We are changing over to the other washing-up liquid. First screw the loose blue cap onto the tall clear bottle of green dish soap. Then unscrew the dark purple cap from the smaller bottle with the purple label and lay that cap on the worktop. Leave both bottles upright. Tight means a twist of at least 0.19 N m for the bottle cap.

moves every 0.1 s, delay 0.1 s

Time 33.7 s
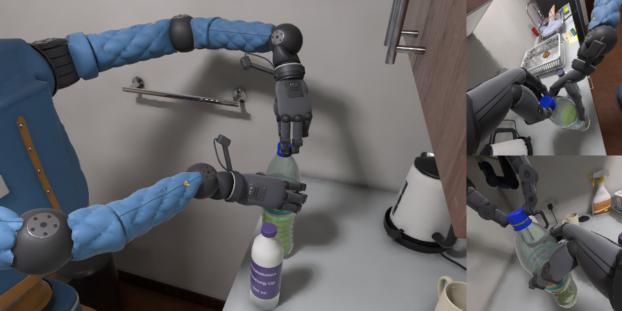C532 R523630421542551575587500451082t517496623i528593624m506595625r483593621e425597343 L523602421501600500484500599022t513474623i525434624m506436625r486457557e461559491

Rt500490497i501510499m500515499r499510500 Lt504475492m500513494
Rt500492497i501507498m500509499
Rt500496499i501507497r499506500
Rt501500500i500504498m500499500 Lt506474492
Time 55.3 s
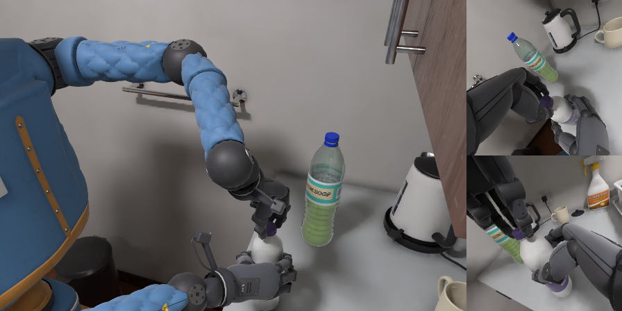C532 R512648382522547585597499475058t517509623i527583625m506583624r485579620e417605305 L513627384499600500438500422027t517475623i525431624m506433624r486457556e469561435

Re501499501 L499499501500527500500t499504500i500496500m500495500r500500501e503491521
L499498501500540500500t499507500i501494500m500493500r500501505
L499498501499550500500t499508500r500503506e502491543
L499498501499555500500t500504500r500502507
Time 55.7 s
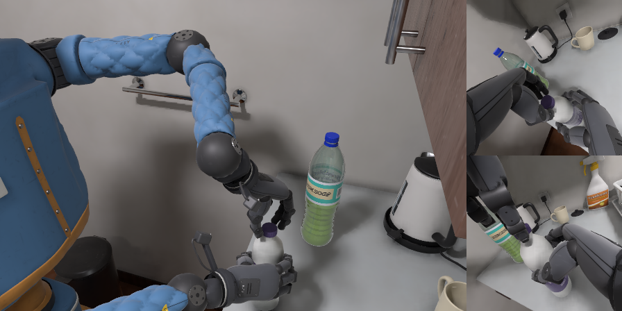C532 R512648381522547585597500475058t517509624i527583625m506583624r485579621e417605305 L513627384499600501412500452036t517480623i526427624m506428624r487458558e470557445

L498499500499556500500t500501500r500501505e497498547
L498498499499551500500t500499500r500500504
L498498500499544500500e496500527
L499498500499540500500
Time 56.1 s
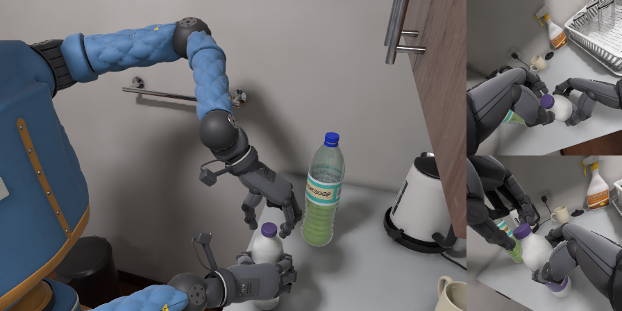C532 R512648382522547585597500475058t517509624i527583625m506583624r485579621e417605304 L513627384500600501405499530042t517483623i526424624m506425624r487460565e469556464

L499497499499535500500e497500513
L499498499499530500500
L499497499499528500500
L498499499500528500500
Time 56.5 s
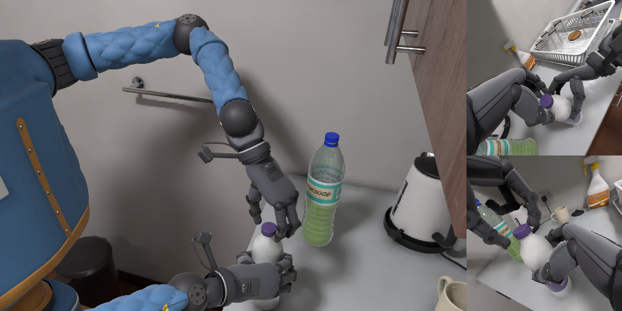C532 R512648382522547585597500475058t517509624i527583625m506583624r485579621e417605305 L513627384500600501434500575042t517483623i526424624m506424624r487460566e468556471

L499499500500528500500e502526501
L498498500500529500500e503537498
L498499500500530500500e502538493
L498500500500531500500e502532485
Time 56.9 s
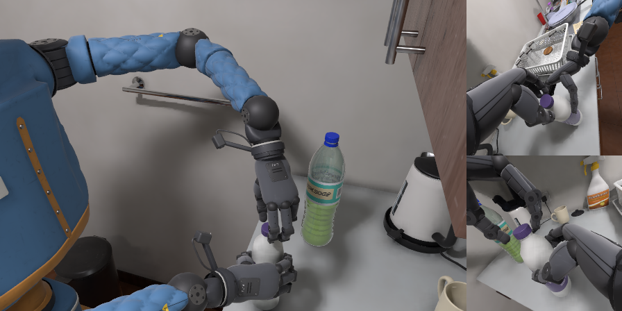C532 R512648382522547585597500475058t517509624i527583625m506583624r485579621e417605305 L513627384500600501471500596042t517483623i526424624m506424624r487460566e468566472

L498499500500534500500
L498499500500533500500
L498498499499520499500
hold
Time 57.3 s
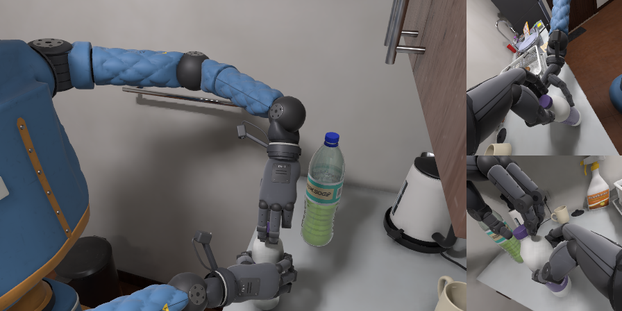C532 R513648382522547585597500475058t517509624i527583625m506583624r485579621e417605305 L513627384500600500520500598042t517483623i526424624m506424624r487460566e470576464

hold
hold
L499497499t500496500i500503500m500503500
L499497498t500495500i500504500m500504500
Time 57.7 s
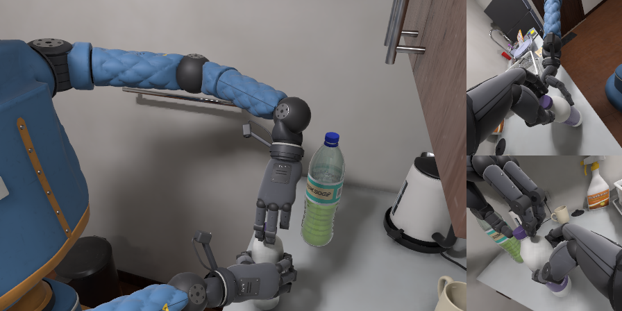C532 R512648382522547585597500475058t517509624i527583625m506583624r485579621e417605305 L513627384501600499525500597042t517483623i526424624m506424624r487460566e470576463

Li500504500m500504500
Lt500496500i500504500m500504500
L499498500t500496500i500504500m500504500
Li500504500m500504500
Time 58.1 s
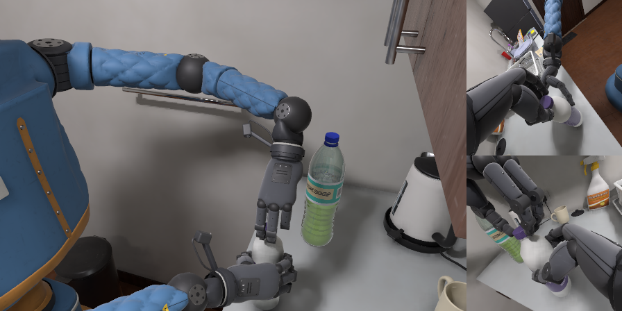C532 R513648382522547585597500475058t517509624i527583625m506583624r485579621e417605305 L513627384501600500525500597032t517478623i526429624m506429624r487460566e470576462

Lt500496500i500504500m500504500
L498498500501498500500t500499500i500499500m500504500
L498498500501488500500t500496499i500502499m500501499
L498499500500476500500t501486496i499507498m500505497r500500498
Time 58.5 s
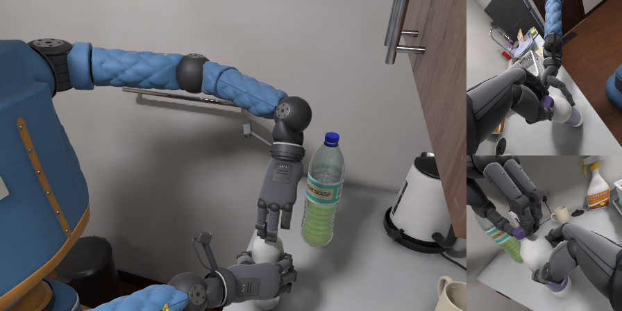C532 R513648382522547585597500475058t517509624i527583625m506583624r485579621e417605305 L513626384500600500524500597027t517476624i525431625m506433625r487460566e470576462

L498499501500470500500t503477493i499511497m500510496r500500497e497488521
L498498500500468500500t503477493i499511497m500511496r500500497
L499498500500467500500t504476492i499512497m500512496r500500497
Rt504530495 L499498499500468500500r500500497e498484508
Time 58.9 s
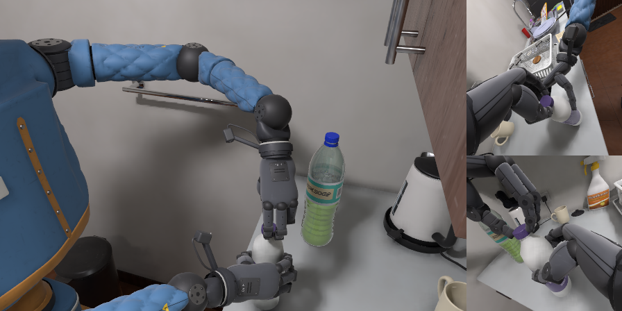C532 R513648382522547585597500475058t517509624i527583625m506583624r485579621e417605305 L513627384500600501482499598023t516472623i525432624m506434624r487460564e469571471

L499498499500469499500i499513497r500500497e499479502
L499498500500469500500r500500497
L499499500500468500500
L498499500500466500500r500499498
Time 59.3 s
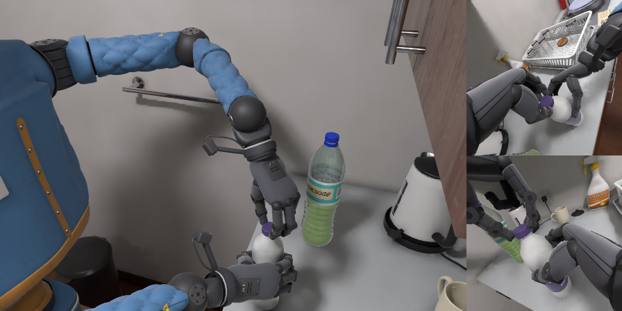C532 R513648382522547585597500475058t517509624i527583625m506583624r485579621e417605305 L513626384500600501439499579023t516472623i525433624m506434624r487460560e468563473

L498499499500464500500e504494482
L499499499500459500500
L499499499500454499500r500499499
L499499500500452499500e505500462
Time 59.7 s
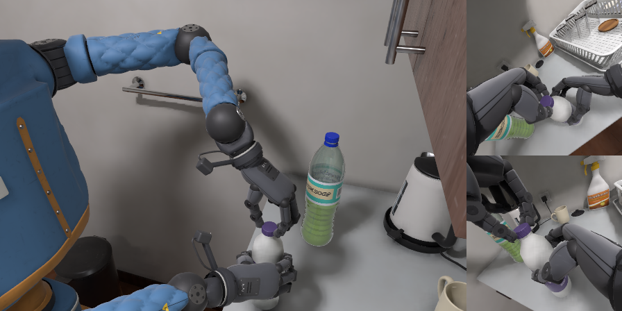C532 R512648382522547585597499475058t517509624i527583625m506583624r485579621e417605305 L513626384499600500406499535023t516472623i525433624m506434624r487459558e469561467

L499499500501452500500
L499499500501452500500r500499499
L498499500501453500500
L498499500500460500500e497506462
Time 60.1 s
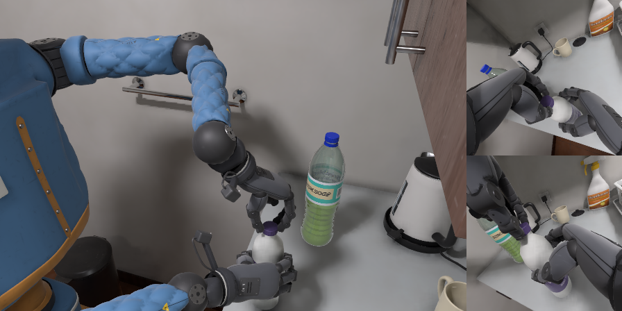C532 R513648382522547585597500475058t518509624i527583625m506583624r485579621e417605305 L513626384500600500407500463022t516473623i525433624m506434624r487458557e471562450

L498499500500471500500
L498496501501485500500
L498495501
L499495501
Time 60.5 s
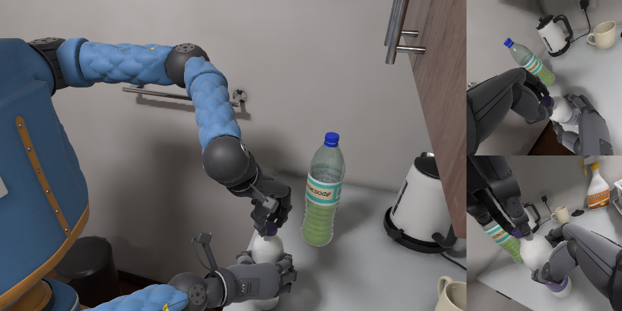C532 R512648382522547585597499475058t518509624i527583625m506583624r485579621e417605305 L513626383499600500432500427022t517473623i525433624m506434624r486457556e470564438

L499497500500500500500
Rt502529495i499484498r500498501
hold
hold
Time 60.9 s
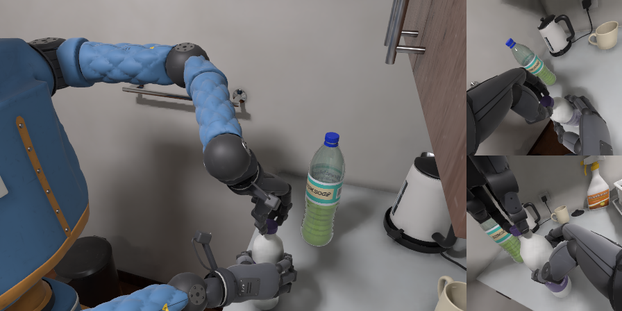C532 R512648382522547585597499475058t517509624i527583625m506583624r485579621e417605305 L513625384499600500433500426022t517473623i525433624m506434624r486457556e470563438

Ri499484498r500497500 L498494501
L499490503500501500500
L500487511500504500500
L500488520500507500500
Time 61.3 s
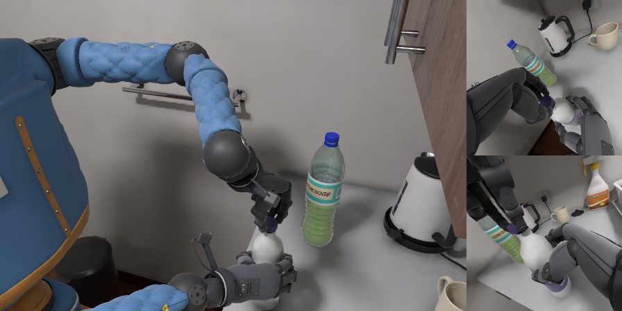C532 R512648382522547585597500475058t517509623i527583625m506583624r485579621e417605305 L513623384499600501432500427022t517473623i525433624m506434624r486457556e470562438

L501494531499512500500
L501504537499515500500
L501519534500516500500e499505541
L500532527500517500500e497509535
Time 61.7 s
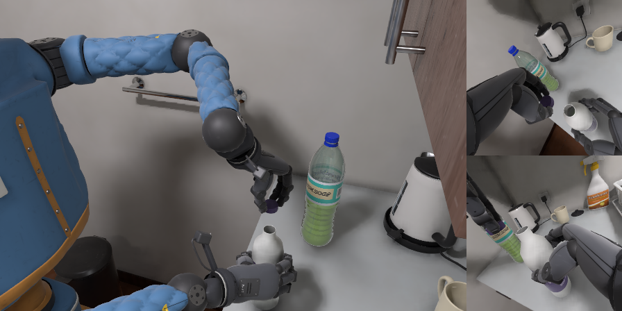C532 R512648382522547585597500475058t517509623i527583625m506583624r485579621e417605305 L514621396500600500421500439022t517472623i525433624m506434624r486457556e471560455

L500540520500518500500
L500544517500517500500
L499546517500517500500
L499545516500517500500
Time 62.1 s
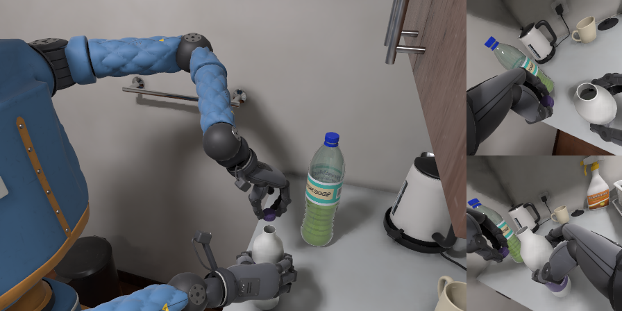C532 R513648382522547585597499475058t517509623i527583625m506583624r485579621e417605305 L515639406499600500407500462022t517472623i525433624m506434624r486457556e469567469

L500545516500517500500e495519515
L500544515500516499500e495518512
L500541512499512499500e496518507
L499536508499508500500
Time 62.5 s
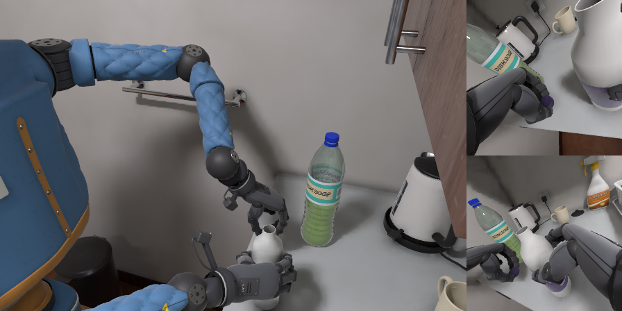C532 R512648382522547585597499475058t517509623i527583625m506583624r485579621e417605305 L515660413500600501401500487022t517472623i525433625m506434624r486457556e467575477

L499529504500505500500
L498524501
L499517500
L499511499
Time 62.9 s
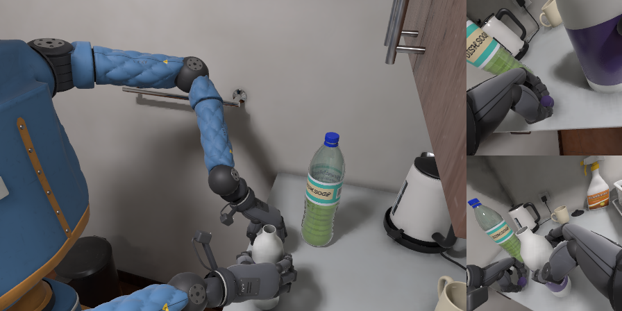C532 R512648382522547585597499475058t517509623i527583625m506583624r485579621e417605305 L515674416499600501400499496022t517472623i525433625m506434624r486457556e466583476

L499506499
L498503500
hold
hold
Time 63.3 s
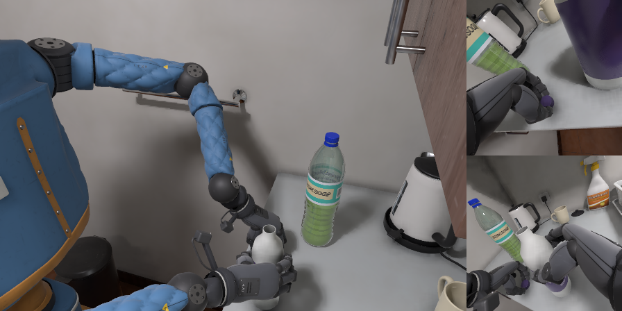C532 R512648382522547585597499475058t517509623i527583625m506583624r485579621e417605305 L515678416499600501400499496022t517472623i525433624m506434624r486457556e466585475

Rt501521498i500489499m500493499 Lt502483495i499509497m500507497
Rt500506500i500497500m500498500r500499500 Lt501495499i500503499m500502499
Rt500499500i500501500m500501500r500501500 Lt500501500i500499500m500499500
Rt500499500i500501500m500501500r500502500 Lt500501500i500499500m500499500
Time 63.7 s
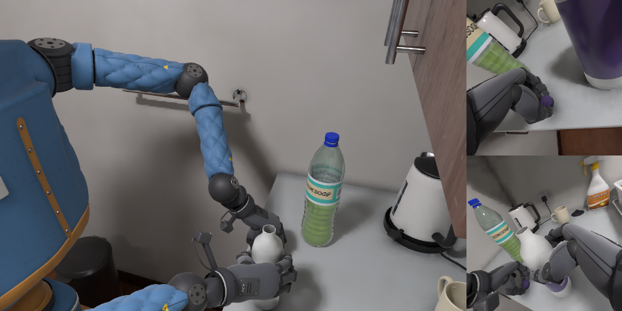C532 R512648382522547585597499475059t517508624i527583625m506584625r485579621e417605305 L515678416499600500400499496024t517473623i525432624m506434624r486457556e466585475

Rt500499500i500502500m500502500r500502500 Lt500501500i500498500m500499500
Rt500498500i500502500m500502500r500503500 Lt500502500i500498500m500498500
Rt501494500i501506500m500506500r499508500 Lt500507500i501494500m500494500r500501502
Rt501490500i501511500m500511500r499515500 Lt500510500i501491500m500490500r500501505
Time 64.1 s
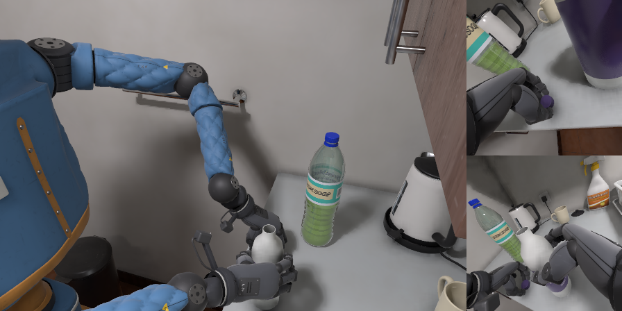C532 R512648382522547585597499475064t516506624i527586625m506586625r484581621e417605305 L515678416499600501400499496028t517475623i526430624m506432624r486457556e466585475

Rt500488500i501513500m500515500r499515499 Lt500508500i501491500r500501505
Rt500490500i501508501r499512499 Li501493500m500496500r500501506
Rr499508500 L499498499r500501505
Rt500499500i500502500 Lr500501504
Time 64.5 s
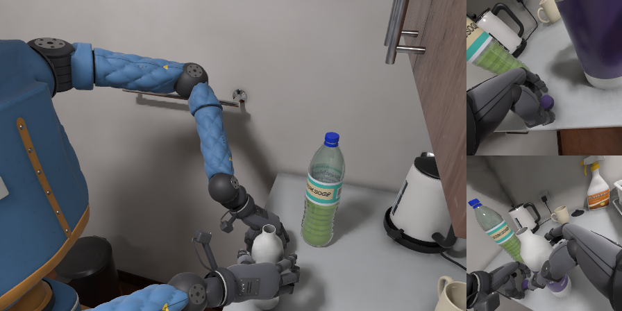C532 R512648382522547585597500475092t517492623i528600625m506601625r483598621e417605305 L515678416499600501400499496047t517484623i527420624m506422624r487459562e466586475

R498498499 L499497499
R497497495 L499493500i500503500
R495496488 L498486500
R493493478 L495476501i500503500e501485506
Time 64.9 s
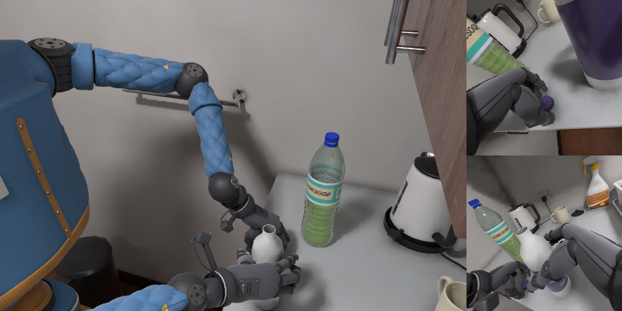C532 R512648381522547585597500475095t517491623i529602625m506602625r482603621e417605304 L515677416499600501400500496048t517485623i527419624m506422624r487460566e466585476

R491490471 L490468502e500479511
R488489467 L484462504
R485488467 L478460506
R482482469 L475460507
